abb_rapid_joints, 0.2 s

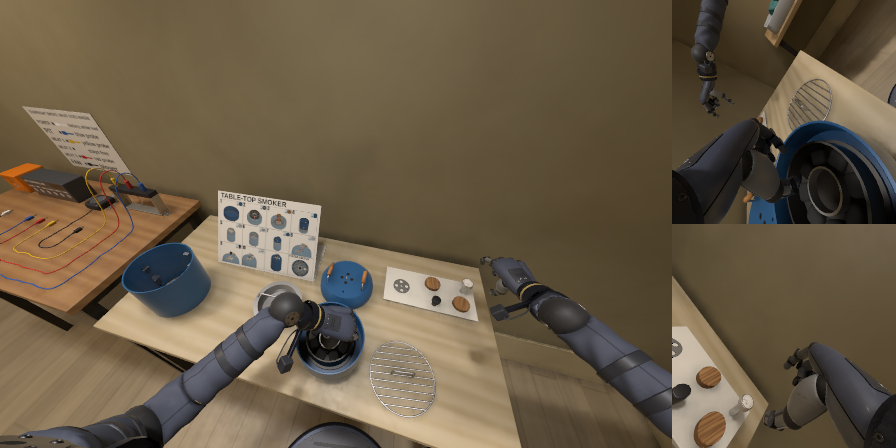R joints -1 61 -16 105 16 -25 36, 557 -399 202, 47 -9 -88, 87 20 45, 47, tips 15 4 125, 15 88 126, 6 44 74, -10 40 66, -22 39 59. L joints 8 24 -39 113 48 -65 -62, 388 13 117, 33 -11 -94, 14 99 -7, 24, tips 15 -19 124, 15 -71 125, 6 -43 73, -10 -40 65, -22 -39 59. Torso joints 804. Base. Head 6 43. Camera 133 7 762, 73 7 -68, 10 -99 0
T_ROB_R: MoveAbsJ [-1.4,61.2,-16.0,105.4,15.8,-25.4,35.6], vmax, fine, tool0;
T_ROB_R: g_MoveTo 47.4;
T_ROB_R: Set_thumb [15.2,3.7,125.0];
T_ROB_R: Set_index [15.3,88.3,125.8];
T_ROB_R: Set_middle [5.9,44.0,74.0];
T_ROB_R: Set_ring [-9.8,40.2,65.7];
T_ROB_R: Set_little [-21.6,39.3,59.3];
T_ROB_L: MoveAbsJ [8.3,23.8,-38.7,113.3,48.0,-64.5,-62.1], vmax, fine, tool0;
T_ROB_L: g_MoveTo 23.8;
T_ROB_L: Set_thumb [15.1,-18.5,124.3];
T_ROB_L: Set_index [15.4,-71.5,125.4];
T_ROB_L: Set_middle [6.4,-43.2,73.1];
T_ROB_L: Set_ring [-9.8,-40.4,64.9];
T_ROB_L: Set_little [-21.6,-39.0,58.5];
Set_torso [804.3];
Set_base [0.0,0.0,0.0];
Set_head [5.8,42.6];

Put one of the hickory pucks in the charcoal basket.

T_ROB_R: MoveAbsJ [16.1,56.1,-34.2,97.2,21.4,-30.4,20.1], vmax, fine, tool0;
T_ROB_R: g_MoveTo 34.5;
T_ROB_R: Set_thumb [15.2,18.7,125.0];
T_ROB_R: Set_index [15.3,75.3,125.8];
T_ROB_R: Set_middle [5.9,44.0,73.0];
T_ROB_R: Set_ring [-9.9,40.2,64.7];
T_ROB_R: Set_little [-20.7,39.3,59.4];
T_ROB_L: MoveAbsJ [2.8,28.7,-29.7,119.7,50.2,-60.4,-56.6], vmax, fine, tool0;
T_ROB_L: g_MoveTo 24.2;
T_ROB_L: Set_thumb [15.0,-18.7,124.3];
T_ROB_L: Set_index [15.4,-73.9,125.4];
T_ROB_L: Set_middle [6.3,-43.2,73.2];
T_ROB_L: Set_ring [-9.9,-40.4,65.2];
T_ROB_L: Set_little [-20.6,-39.0,59.5];
Set_torso [802.8];
Set_base [-0.1,0.0,0.0];
